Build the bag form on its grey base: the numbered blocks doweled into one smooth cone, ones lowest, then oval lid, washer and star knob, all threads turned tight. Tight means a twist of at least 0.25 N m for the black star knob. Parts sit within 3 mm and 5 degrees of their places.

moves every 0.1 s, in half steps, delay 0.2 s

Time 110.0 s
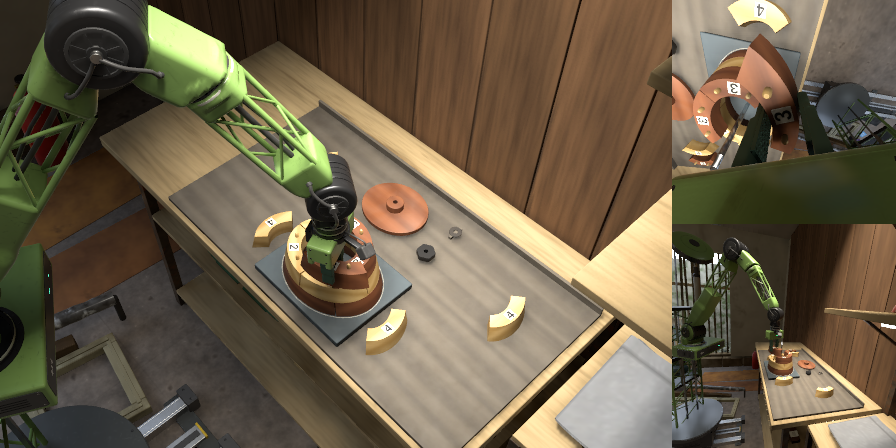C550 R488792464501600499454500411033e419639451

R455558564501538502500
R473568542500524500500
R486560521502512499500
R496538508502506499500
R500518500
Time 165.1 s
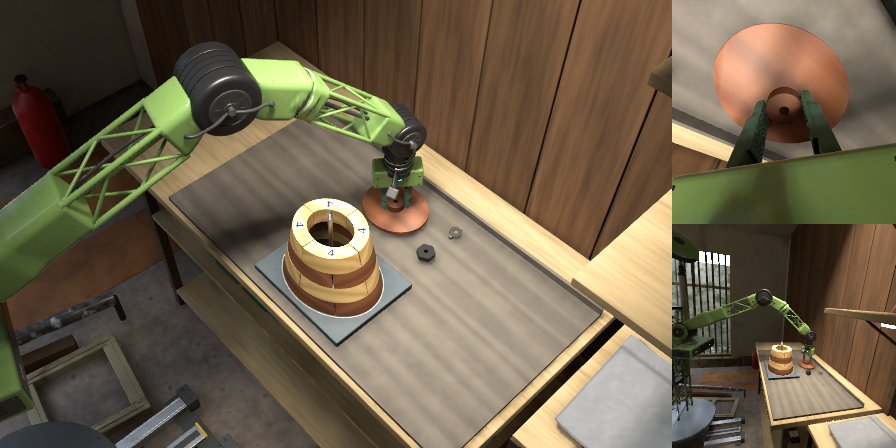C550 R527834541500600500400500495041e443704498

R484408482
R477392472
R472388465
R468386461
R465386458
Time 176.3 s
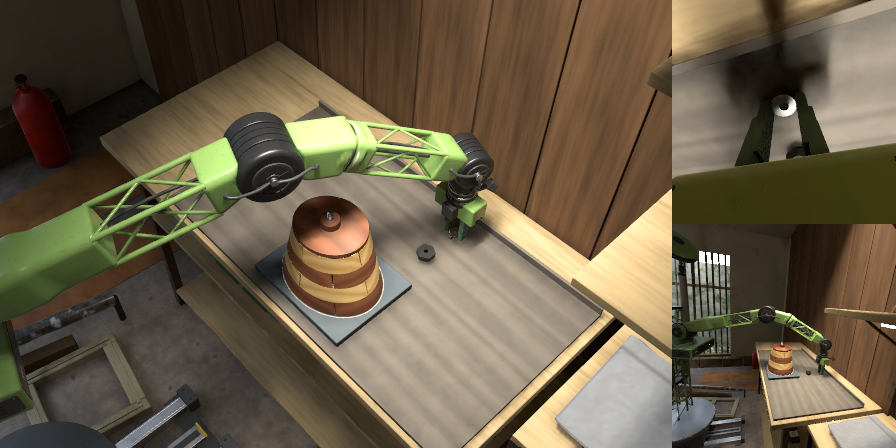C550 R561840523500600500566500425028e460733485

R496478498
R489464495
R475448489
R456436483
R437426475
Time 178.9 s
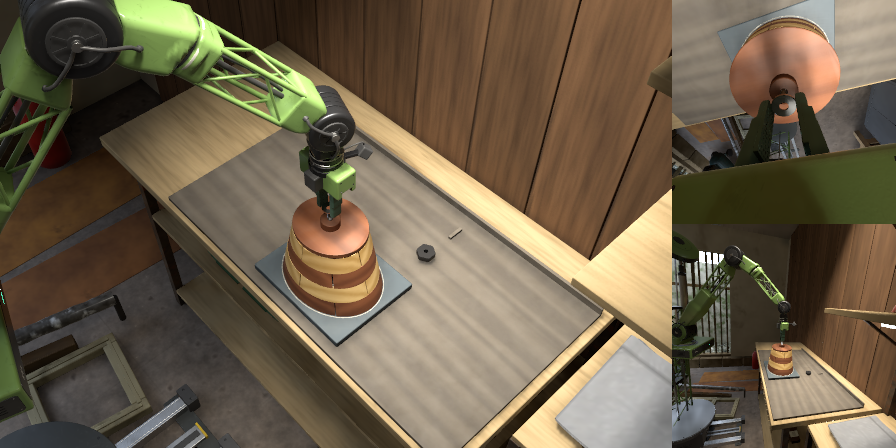C550 R489782493500600500566500425028e405644463

R500510500
R500510500
R500510500
R500512500
R500512500
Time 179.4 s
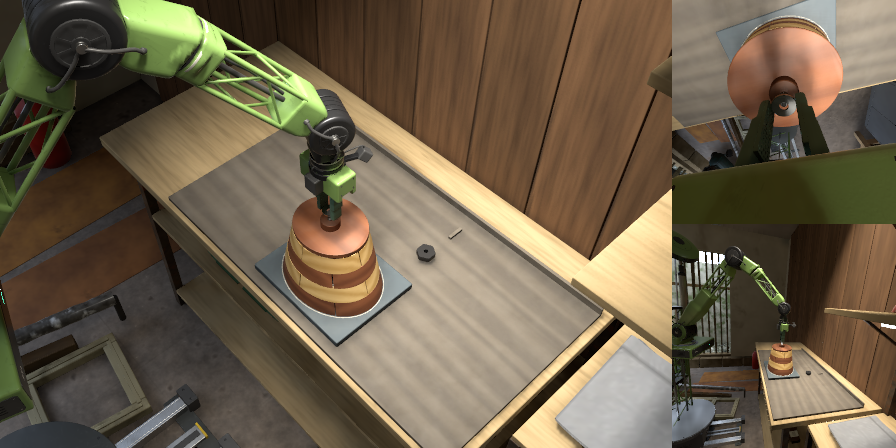C550 R489784493500600500566500425028e406645463

R500512500
R500510500
R500510500
R500510500
R500510500
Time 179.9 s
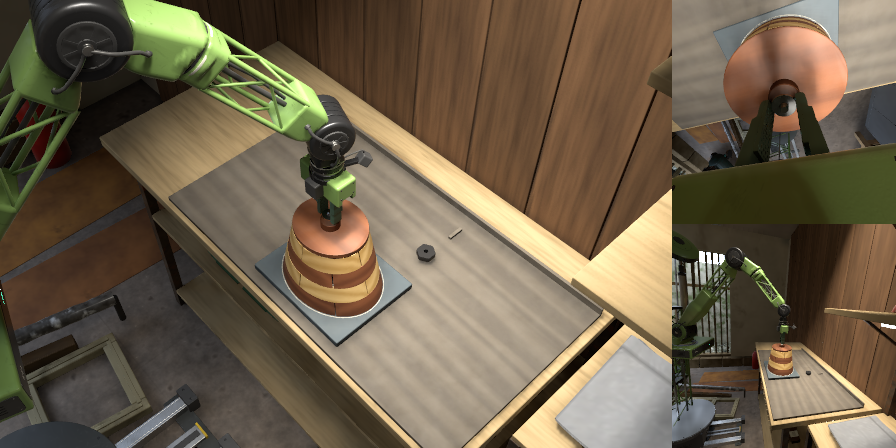C550 R489787493500600500566500425028e408646464

R500510500
R500510500
R500512500
R500500500
hold
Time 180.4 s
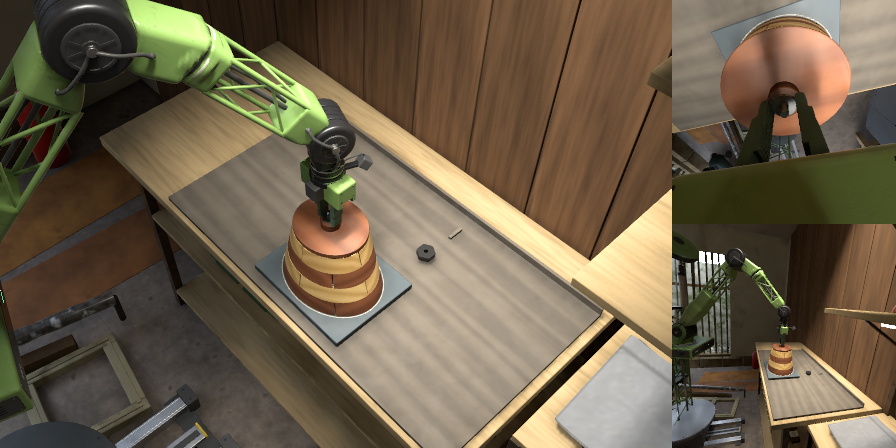C550 R489789493500600500566500425028e409647464

hold
hold
hold
hold
R500500500500500500527
hold
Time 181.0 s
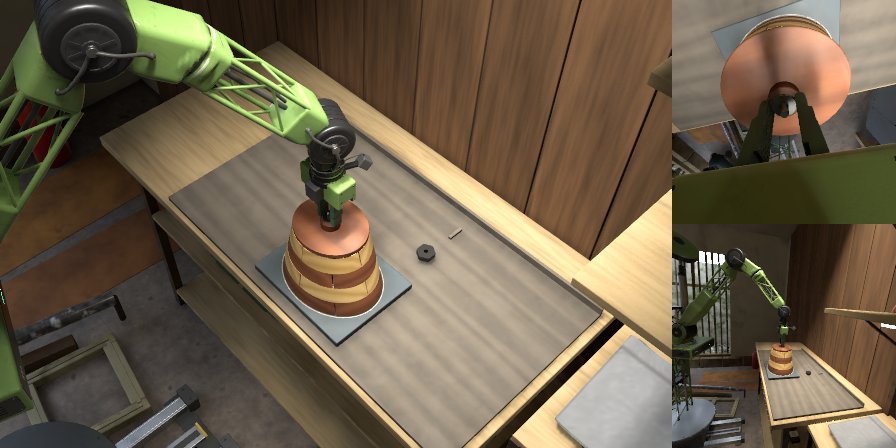C550 R489789493500600500566500425028e409647464

R500500500
hold
hold
hold
R500496498
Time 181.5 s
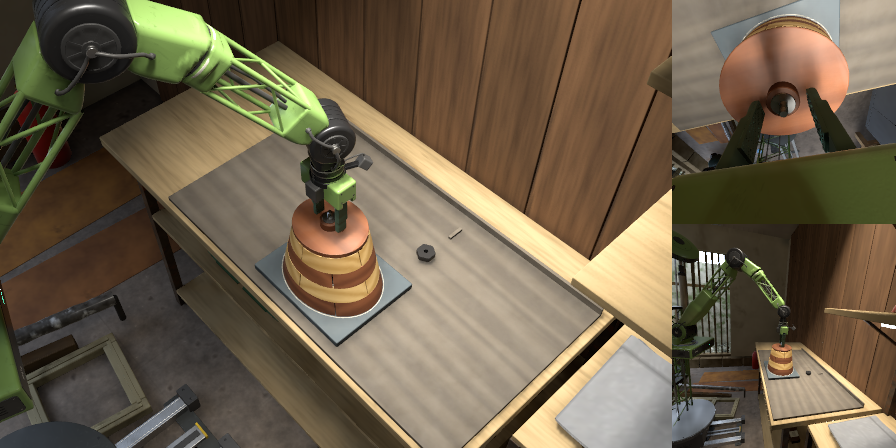C550 R489789493500600500566500425056e409647464

R500496500
R502490502500498500500
R509480505
R524476516500494500500
R543480529500486500500
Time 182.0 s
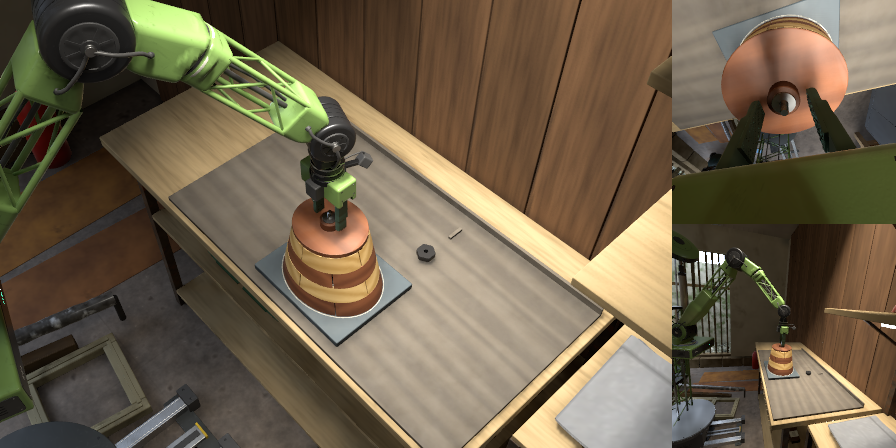C550 R489788493500600500566500425056e409647464

R567496541500478502500
R588514549500474500500
R600538547500472500500
R601556539500472500500
R599574525502474500500
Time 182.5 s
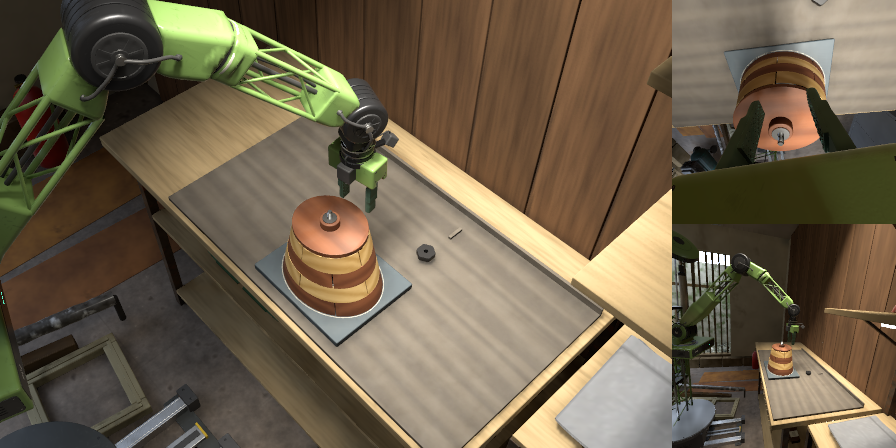C550 R506786503500600500578500438056e416654469

R594588512502476498500
R585596503500476498500
R578602496500478498500
R570602492502482498500
R557600490502486498500
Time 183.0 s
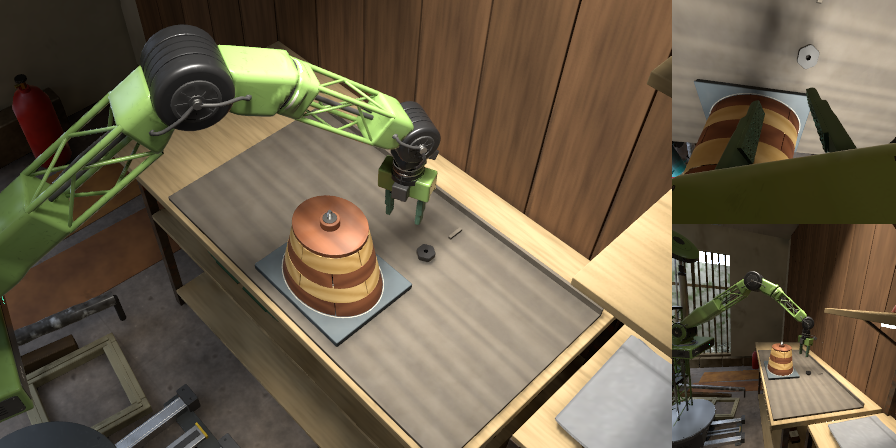C550 R530808508499600500591501458056e437680475

R538584494500490500500
R522564496500494500500
R512538497
R504518498
R500508500500500498500
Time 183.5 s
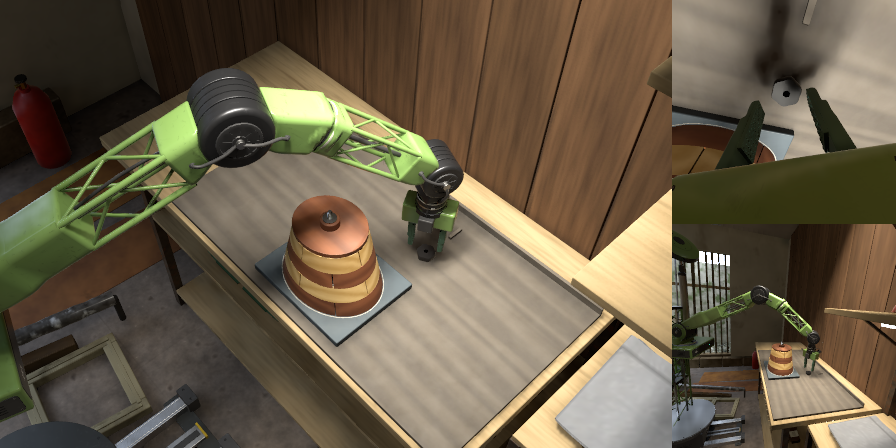C550 R542830507499600500595501467056e451701476

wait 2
R500500500
hold
R500506500
R500514500
R502524500500498500500
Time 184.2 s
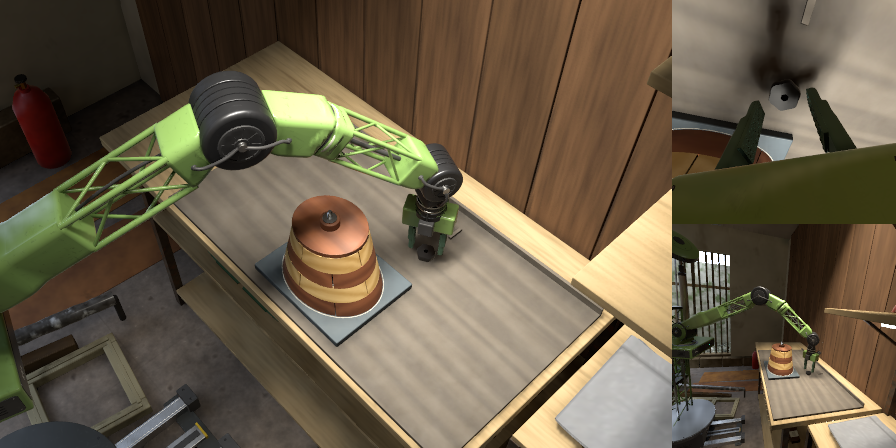C550 R542831506500600500595500467056e451703476

R502530500
R502530502
R500522502
R500512500
hold
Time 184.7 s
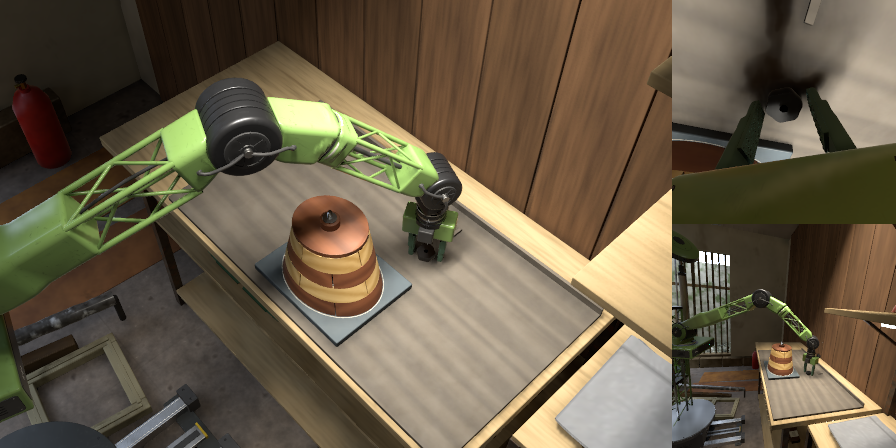C550 R542838507500600500595500468056e453707476

hold
hold
R500500500500500500466
hold
hold
hold
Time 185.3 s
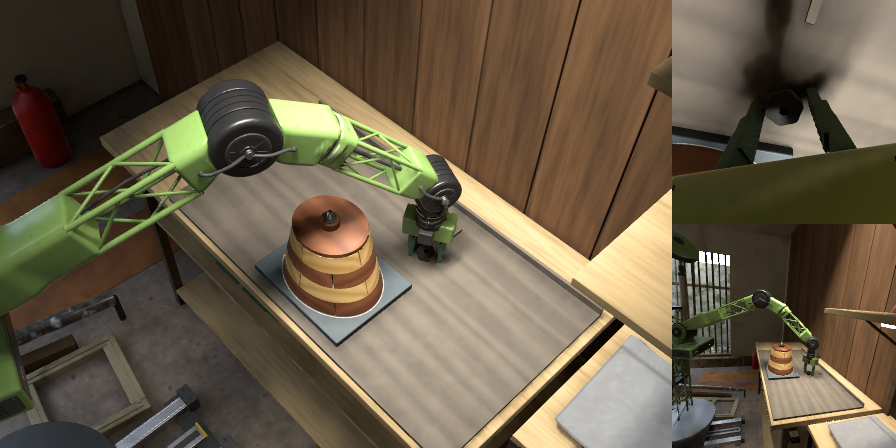C550 R542839506500600500595500468055e454708476

hold
hold
hold
hold
R500498500
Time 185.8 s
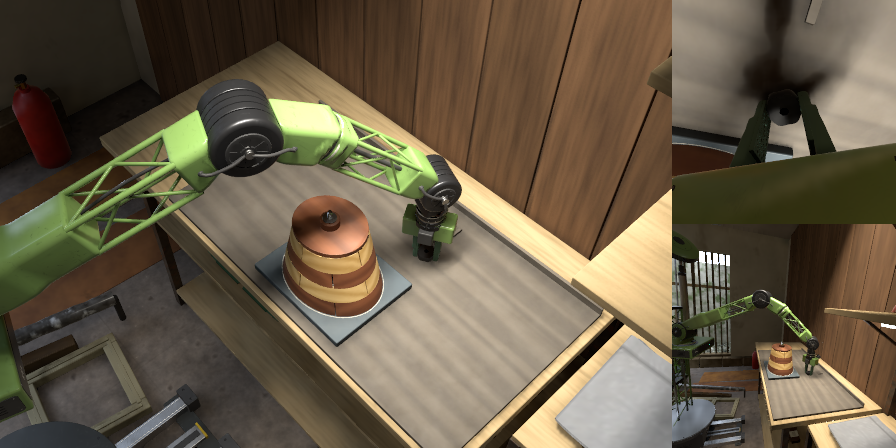C550 R542839506500600500595500468035e454708476

R500494500
R498486500500498500500
R496472500500496500500
R486452504500486500500
R472430505500474500500
R458412507500460500500
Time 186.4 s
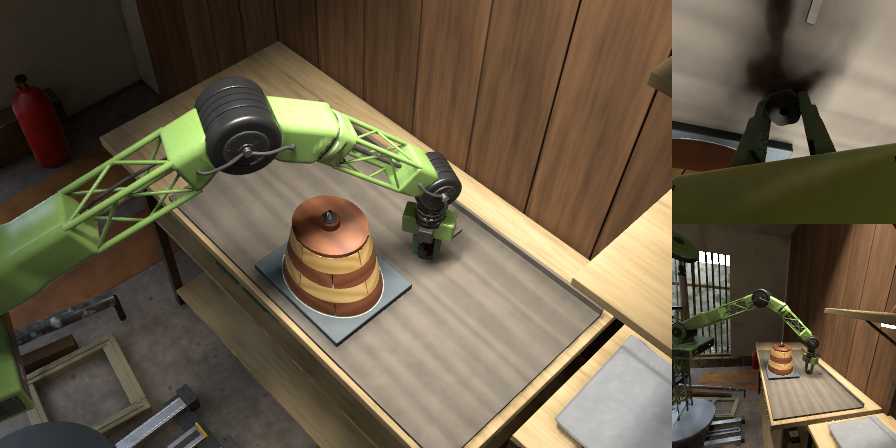C550 R542836507500600500595500470035e453706476

R444400506500446500500
R434394507500436502500
R430390504498430502500
R427394498498428500500
R425400494500426500500
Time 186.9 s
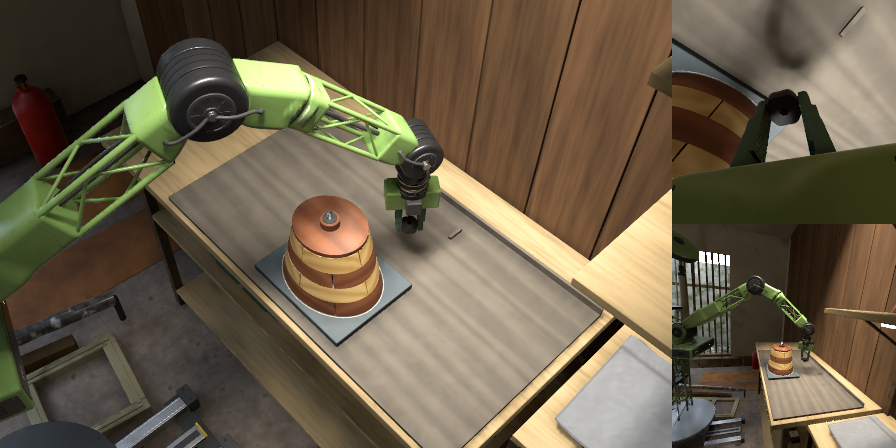C550 R530812508500600500599500511035e440684475

R424410486500424502500
R423424478500420502500
R423438472500418502500
R424450466500420502500
R431464461500422500500
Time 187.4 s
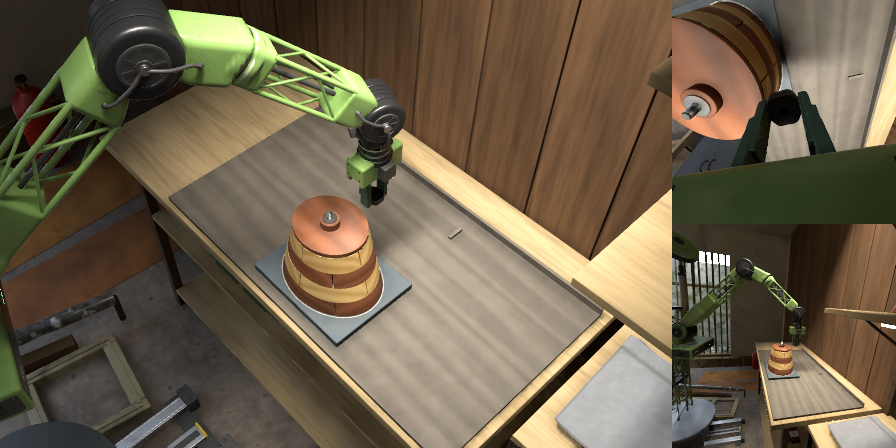C550 R509787505500600500568500573035e420659471

R437478461500426500500
R448490465498438500500
R465500476498458502500
R480504486500476502500
R493506493500488500500
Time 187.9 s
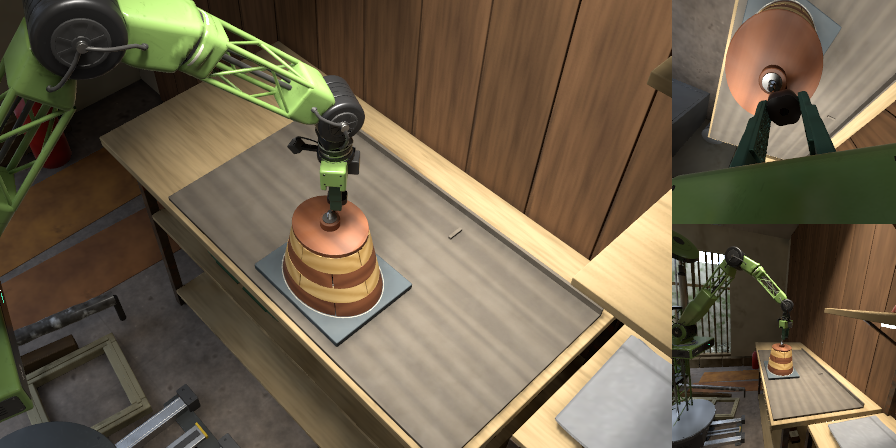C550 R492779495500600500506500600035e406644464

hold
R500500500
hold
hold
R500502500
R500506500
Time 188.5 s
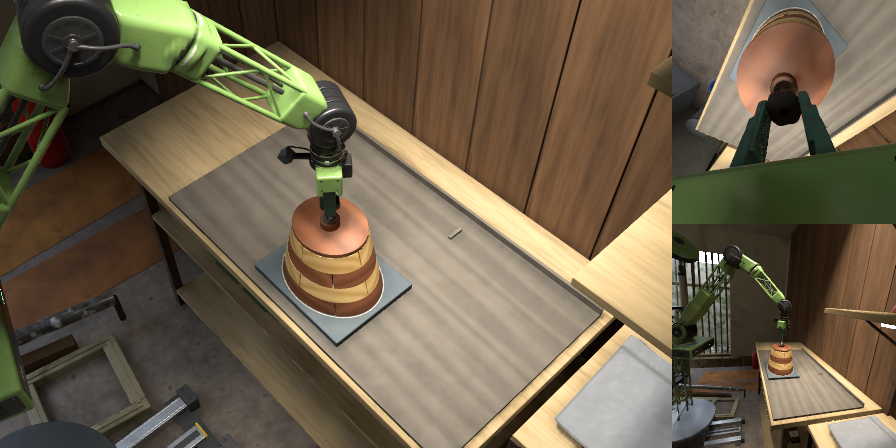C550 R489779493500600500494500600035e405643463

R500508500
R500508498
R500508498
R500508500
R500510500
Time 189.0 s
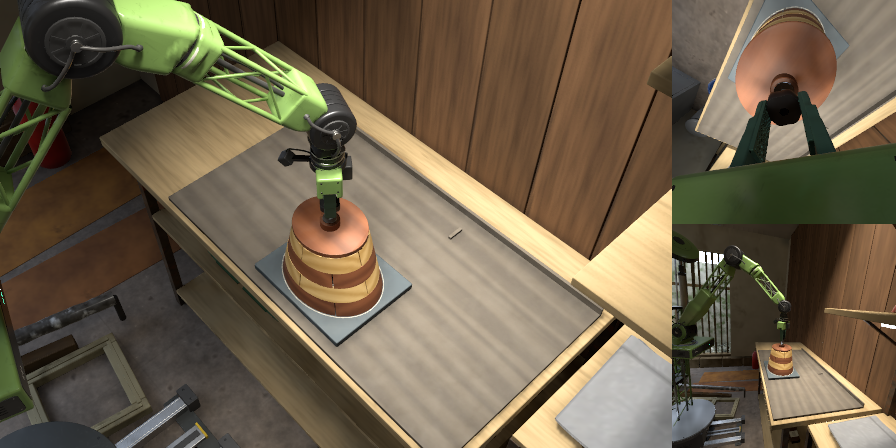C550 R489781493500600500494500600035e405644463

R498510500
R500512500
R500510500
R500508500
R500508500
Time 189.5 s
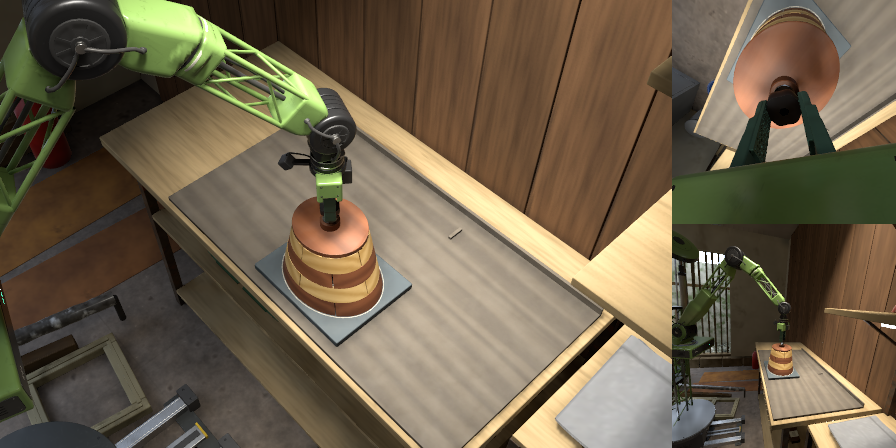C550 R489784493500600500494500600035e406645463

R500510500
R500510500
R500500500
hold
hold
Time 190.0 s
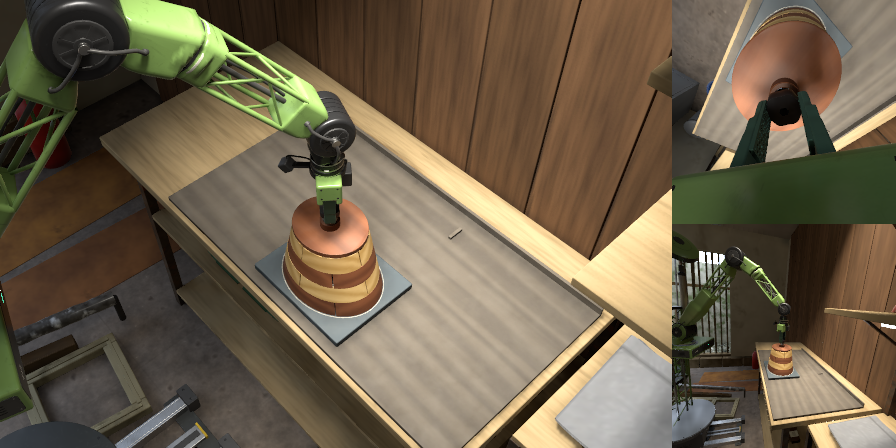C550 R489785493500600500494500600035e407645464

hold
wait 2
R502500500500534500500
R500502500500566500500
R500502500500580500500
R500502500500582500500
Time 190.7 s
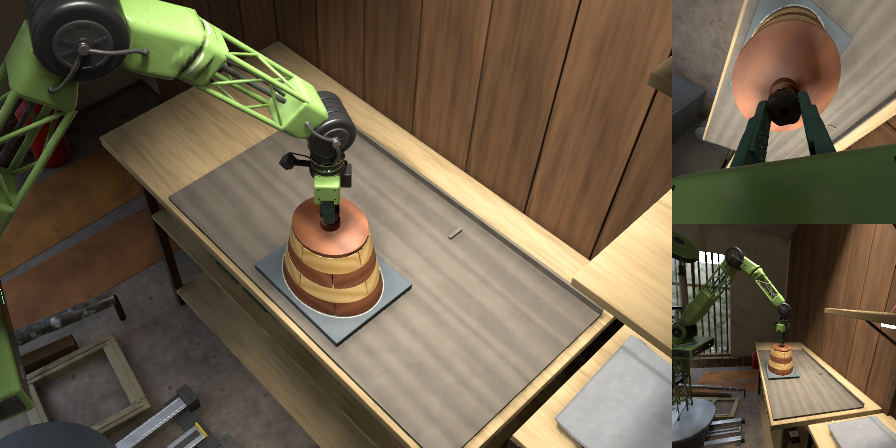C550 R489785493500600500511500599035e407645463

R500502500500580500500
R500502500500580500500
R500502500500580500500
R500502500500580500500
R500502500500580502500
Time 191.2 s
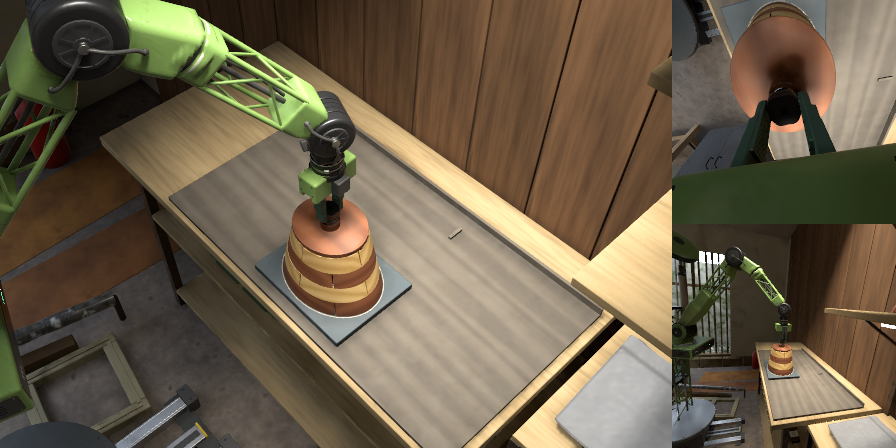C550 R489785493500600500576500565035e407645463

R500502500500582502500
R500502500500582500500
R500502500500580500500
R500502500500580502500
R500502500500580502500
